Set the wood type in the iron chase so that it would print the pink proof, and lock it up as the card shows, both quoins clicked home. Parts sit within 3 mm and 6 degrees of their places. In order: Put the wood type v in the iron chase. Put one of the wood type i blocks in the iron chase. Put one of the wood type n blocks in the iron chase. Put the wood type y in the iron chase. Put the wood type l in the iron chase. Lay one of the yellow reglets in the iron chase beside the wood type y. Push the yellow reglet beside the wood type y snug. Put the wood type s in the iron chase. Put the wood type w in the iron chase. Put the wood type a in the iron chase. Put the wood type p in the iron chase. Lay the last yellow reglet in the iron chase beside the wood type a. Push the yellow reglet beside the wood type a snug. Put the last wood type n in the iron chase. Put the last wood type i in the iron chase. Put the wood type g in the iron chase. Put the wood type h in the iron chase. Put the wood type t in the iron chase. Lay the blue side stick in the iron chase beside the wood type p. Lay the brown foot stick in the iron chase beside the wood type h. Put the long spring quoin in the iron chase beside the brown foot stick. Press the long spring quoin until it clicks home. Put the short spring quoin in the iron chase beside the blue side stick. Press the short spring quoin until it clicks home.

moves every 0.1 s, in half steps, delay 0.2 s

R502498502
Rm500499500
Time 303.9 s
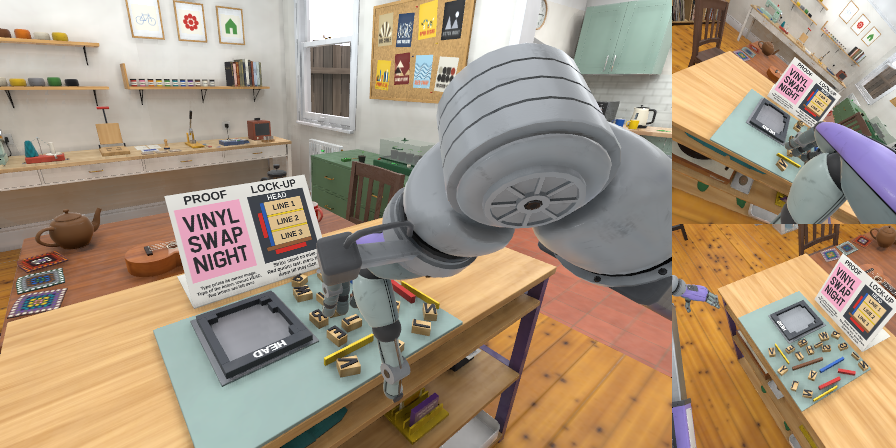C523 R506560320500600500458500591093t515490622i521603619m504605623r487605619l472601598e543522303

Ri498500500m500485501r500493502l500498501
Ri496500500m500461494r500464501l501481507
Ri495500500m501443477r501442485l504457503
Rm502450466r503440464l509440482
Rm502471471r504463462l509453467
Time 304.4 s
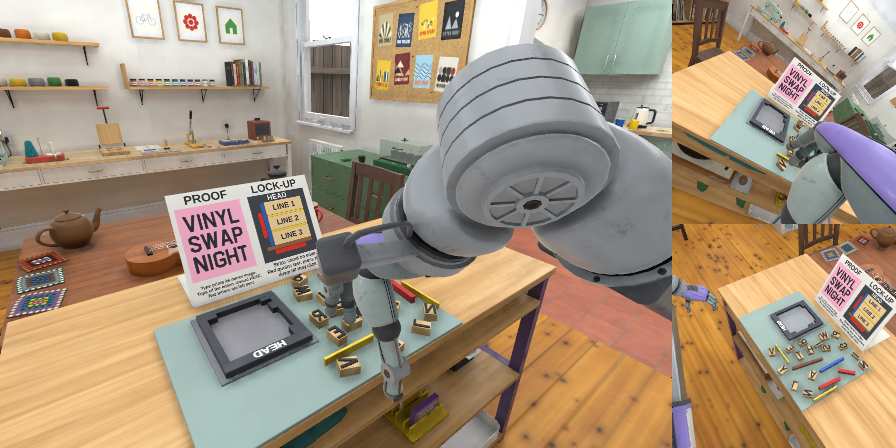C523 R506560321500600500458500591085t515490622i518603619m504577621r487582623l472590604e543522303

Rr503485473l507476471
Rm501497494l502495487
Rr500499495l501499498
R502496500l501499498
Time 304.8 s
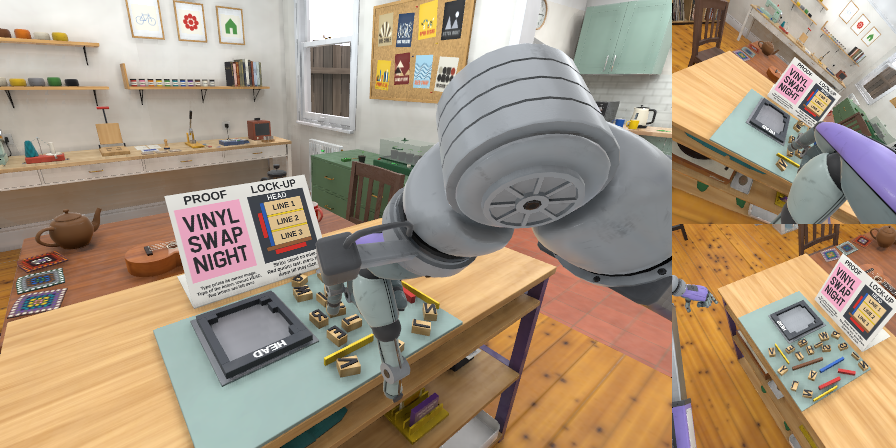C523 R506560321500600500458500591065t515490622i516603619m506537589r491532582l481534575e543522303

R502488500r500499498e498490498
R502478502l501499497e498480500
R502468502e498470500
R502460502r500500499l501500499e496462500
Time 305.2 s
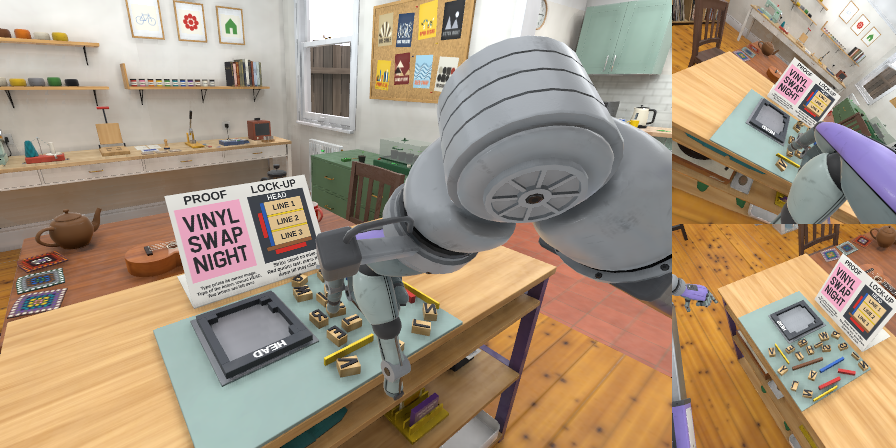C523 R506559320500600500458500591065t515490622i516603619m507536587r491531579l481533572e543521303

R502450502e496454498
R502440502e496446498
R502448502e496452498
R502454500e498456498
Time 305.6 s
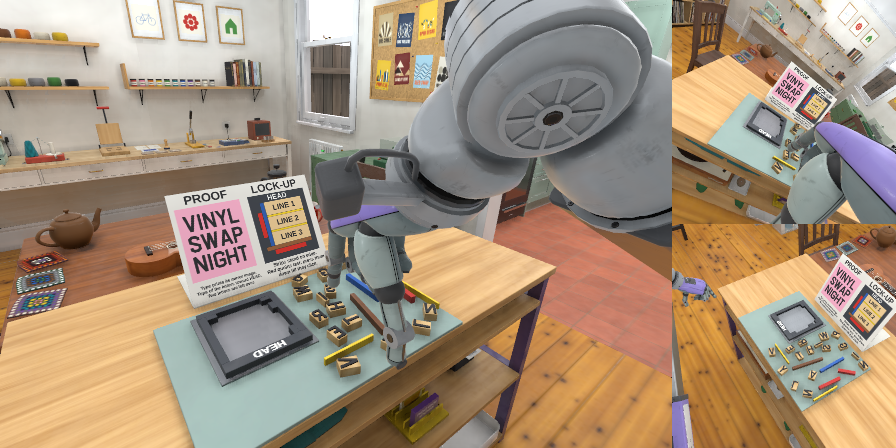C523 R506550321500600500458500591065t515490622i516603619m507536587r491531578l482532571e543513303

R502454500e498456498
R502454502e498456498
R502452502e496456500
R502452502e498454498
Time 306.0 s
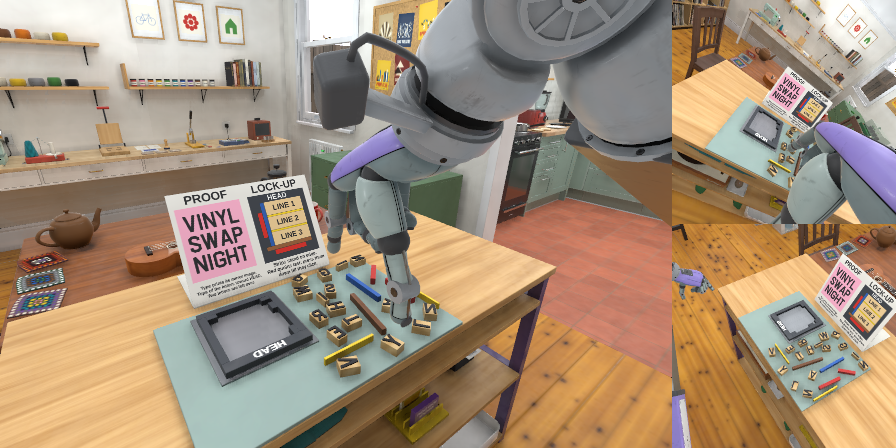C523 R506540320500600500458500591065t515490622i516603619m507536587r491531578l482532571e543503303

R502452502e496456500
R502454502e496458498
R502454502e498456498
R502452500e496456498
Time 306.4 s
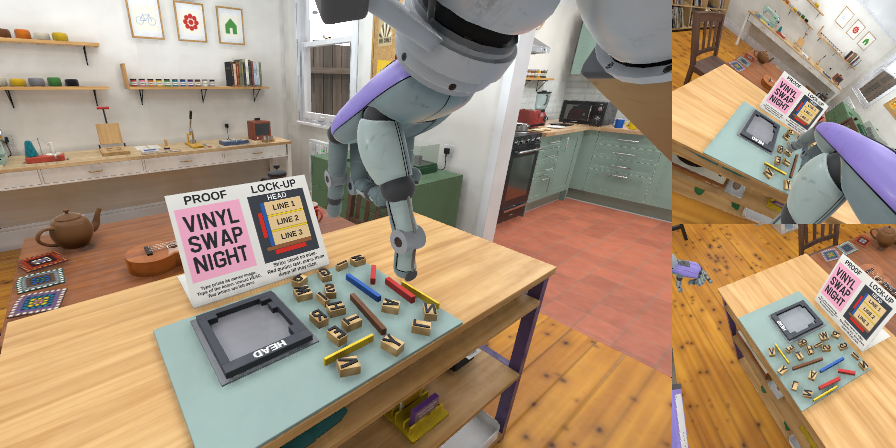C523 R506531321500600500458500591065t515490622i516603619m507536587r491531578l482532571e543493303

R502452502e496456498
R502454502e496458498
R502454502e498456498
R502456502e498458498
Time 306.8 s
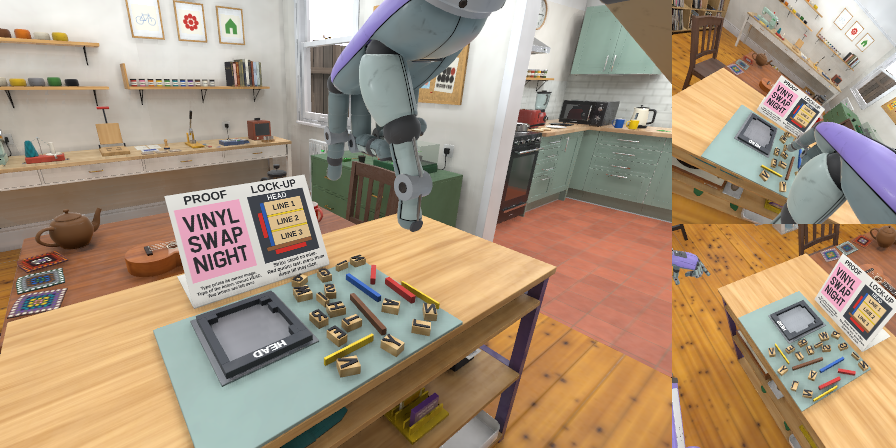C523 R506521320500600500458500591065t515490622i516603619m507536587r491531578l482532571e543484303

R504456502e498460498
R504460502e498462498
R502454500e496456498
R502452500e496454498
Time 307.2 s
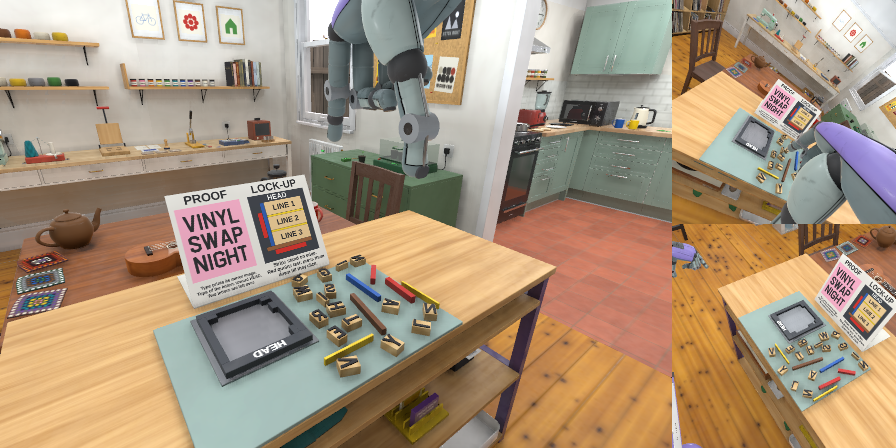C523 R506513321500600500458500591065t515490622i516603619m507536587r491531578l482532571e543476303

R502454502e496456498
R502462502e496464498
R502472502e496474500
R502482502
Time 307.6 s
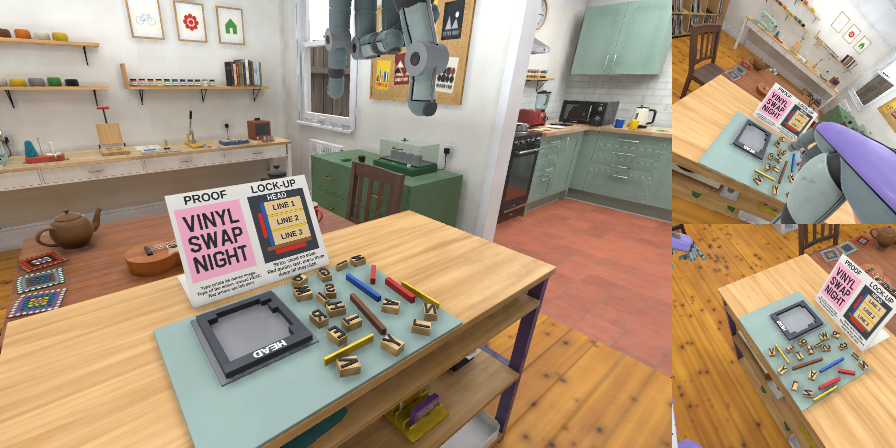C523 R506504320500600500458500591065t515490622i516603619m507536587r491531578l482532571e543466303

hold
R502496502
hold
hold
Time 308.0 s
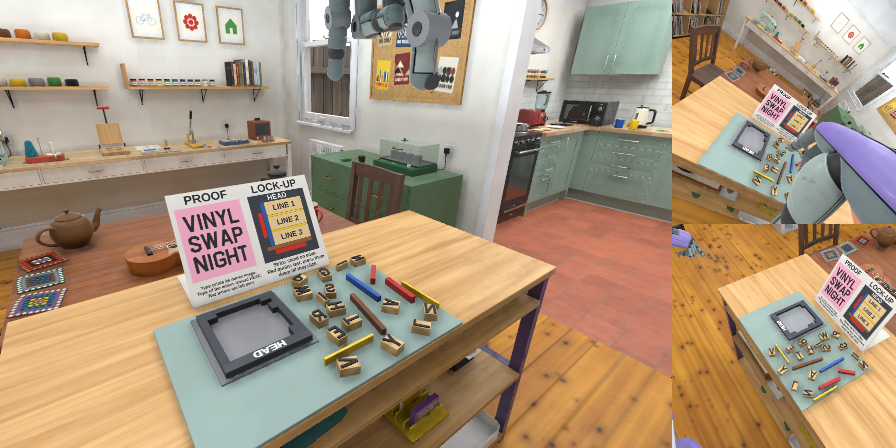C523 R506501320500600500458500591065t515490622i516603619m507536587r491531578l482532571e543463303

B501502500
B504509500
B509520500
B514532500
B518542500
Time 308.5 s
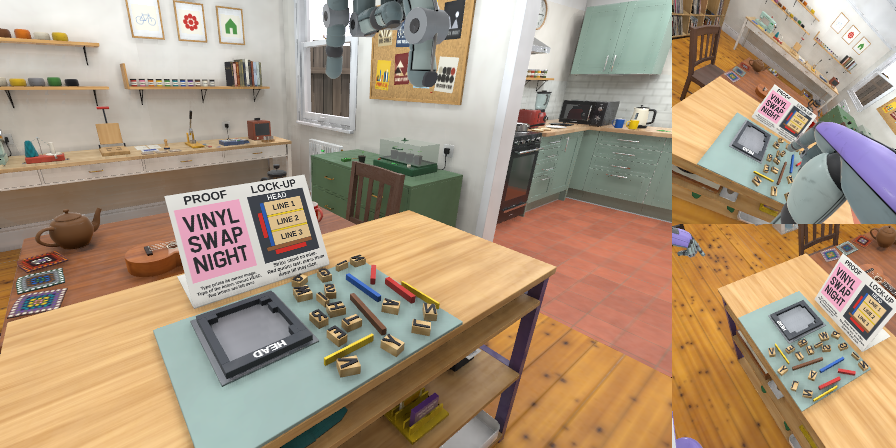C523 R505501320500600500458500591065t515490622i516603619m507536587r491531578l482532571e542463303

B521550500
B524555500
B525557500
B525557501
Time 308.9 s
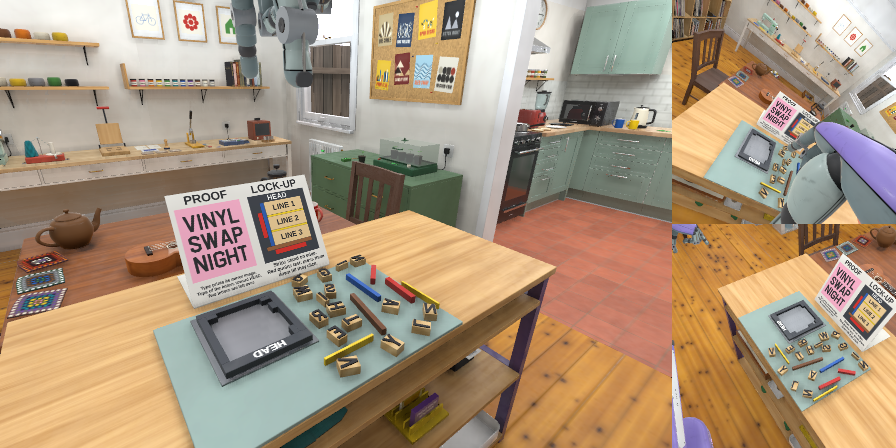C523 R486501320500600500458500591065t515490622i516603619m507536587r491531578l482532571e522463302

B523553501
B521548500
B518541500
B513529500
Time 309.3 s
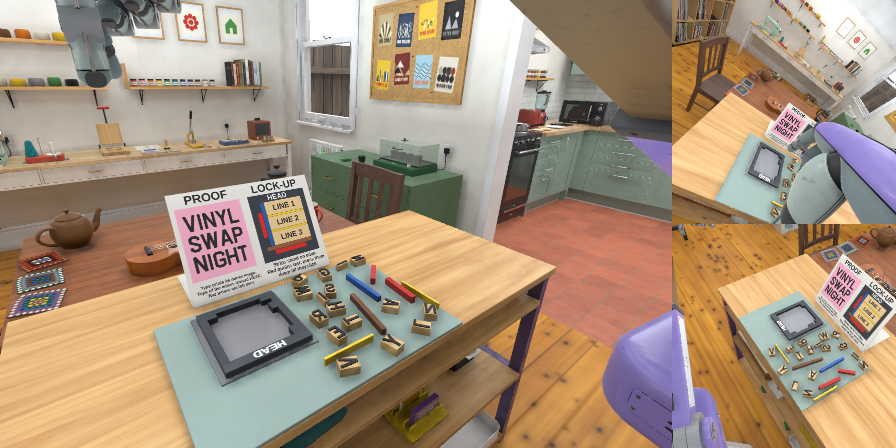C523 R459501319500600500457500590065t515490622i516603619m507536587r491531578l482532571e496463301

B508518500
hold
hold
hold
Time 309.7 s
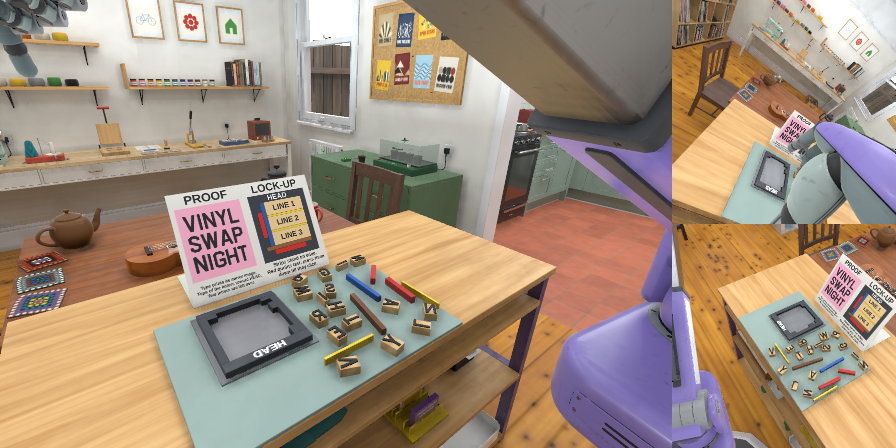C523 R444501319500600500457500590065t515490622i516603619m507536587r491531578l482532571e482462301

hold
hold
hold
hold
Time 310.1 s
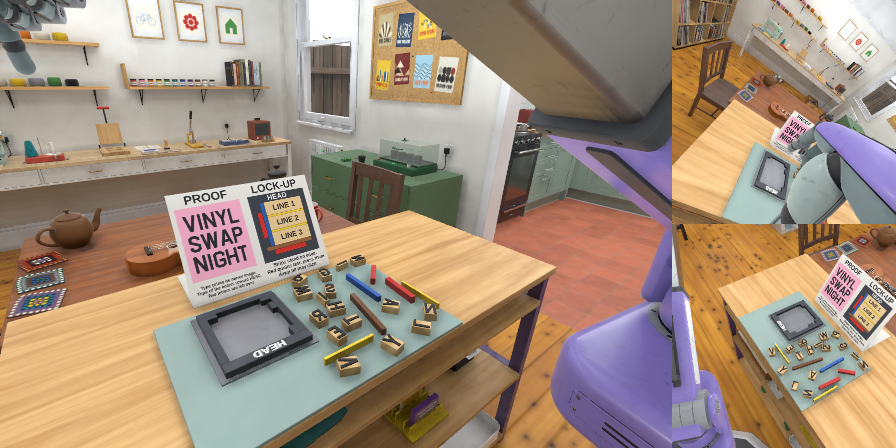C523 R444501319500600500457500590065t515490622i516603619m507536587r491531578l482532571e481463301

R513508521488514501500t500501500
R525522544478532505500t500504500i499496501
R544546567474548506500t500508500i499493502
R555566578476556506500t500510500i500491502
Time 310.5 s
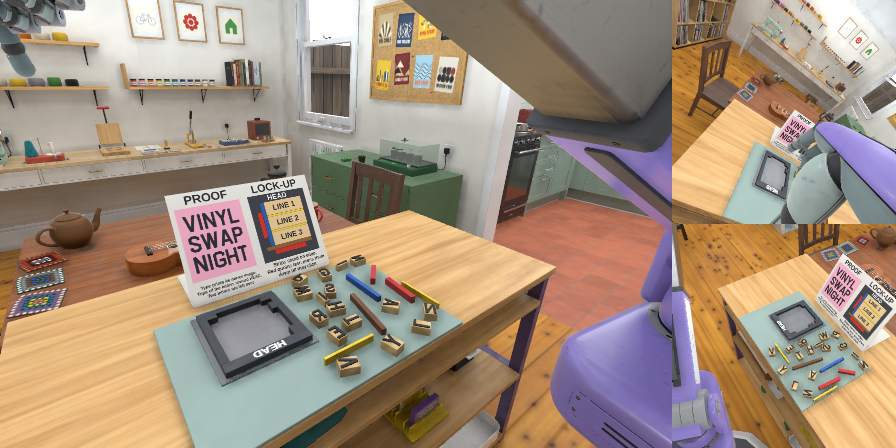C523 R445502319500600498460502592065t515490622i516603619m507536587r491531578l482532571e481463303

R561582578480558507500t500511500i500492502
R563592576486556507500t500511500i500493502
R562598572490552505500t500511500i500495501
R560600568494550504500t500508500i500493501
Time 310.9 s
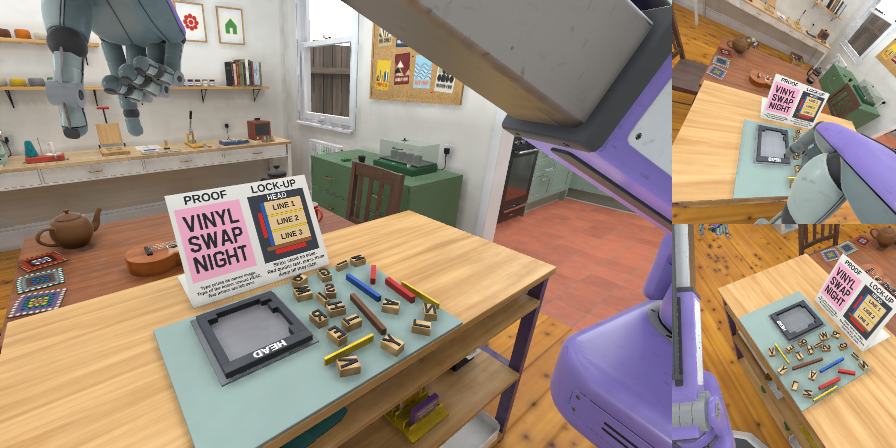C523 R454514333491598482495518598049t515501622i515594621m507536587r491531578l482532571e487472319

R558600564496546502500t500500499i500497501
R558600560498544502500t500499500i500497501
R558602560500542500500i500496500
R556606558502542498500t500501500
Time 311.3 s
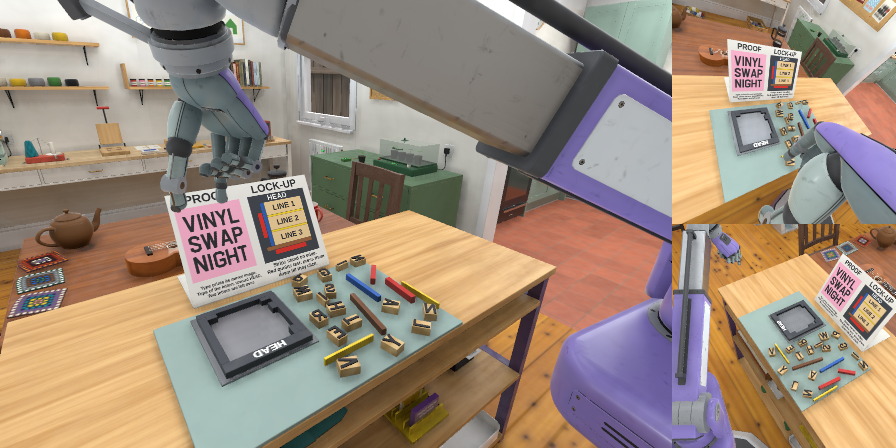C523 R466535347480596481529524593036t515511622i515587623m507536587r491531578l482532571e495490331

R557606556502540496500t500503500
R555606552502538494500t500504500i500495501m500500499r500500499
R555608552502536494500t500502500i499500500
R555608552503536492500i500501500
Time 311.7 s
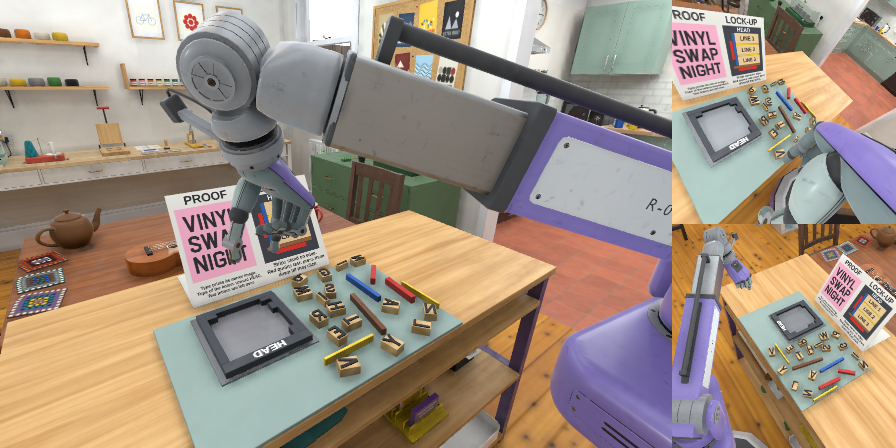C523 R477557359475596488555524580034t515511622i515583623m507536587r491531578l482532571e502509340

R555606550503536490500i500502500
R555608550503536488500
R555610546501534488500m500500501
R555610546501532488500
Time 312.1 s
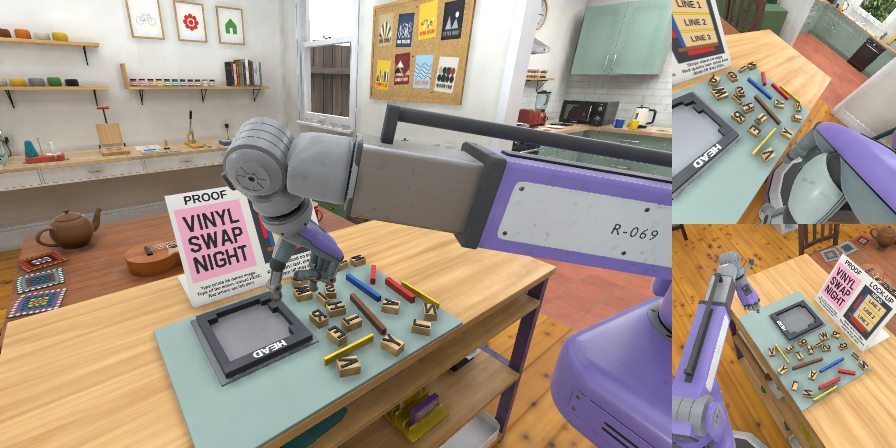C523 R488580369478597496575520564032t515513622i515582623m507536586r491531578l482532571e506529349

R555610546501532486500
R551608541499532484500
R550602537497530482500
R544586533497524484500
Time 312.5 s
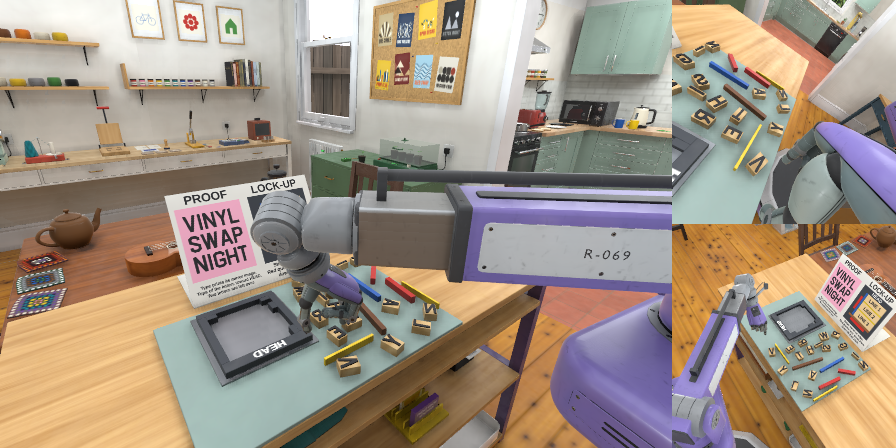C523 R499603379486599501589512545032t515513622i515582623m507536587r491531578l482532571e508549359

R535562524497518486500
R523540516499512490500
R514518507498506494500
hold
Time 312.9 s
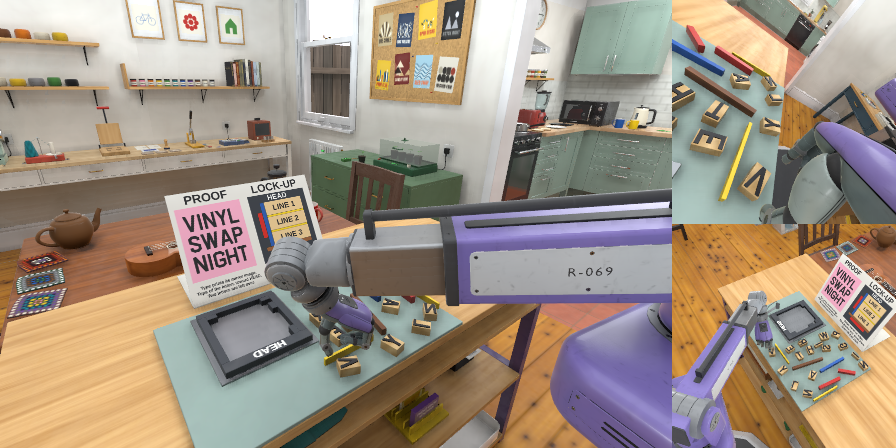C523 R508621385497600501596503528032t515513622i515582623m507536587r491531578l482532571e508566368

R502498500
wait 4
R502496500
hold
hold
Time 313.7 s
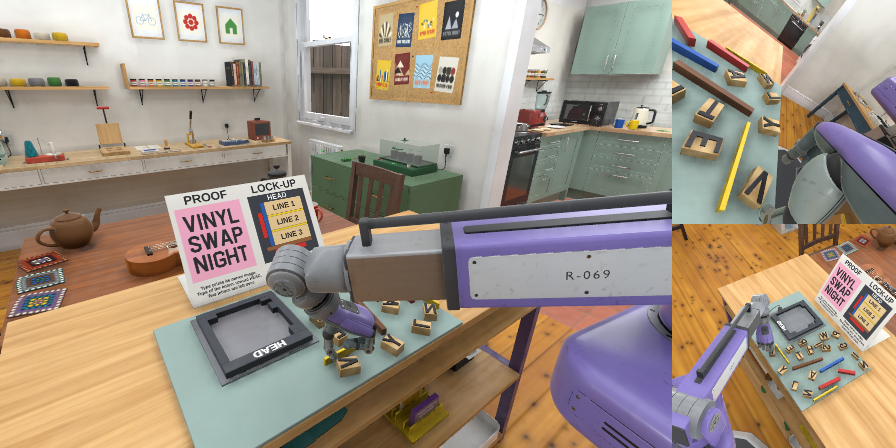C523 R510624386500600500597500525032t515513622i515582623m507536587r491531578l482532571e508569370

hold
R495518510500502500500t500502500i500499500
R491536517t500504500i500498500m500500499
R491540515t501513498i501488500m500499497r500499497l501500498
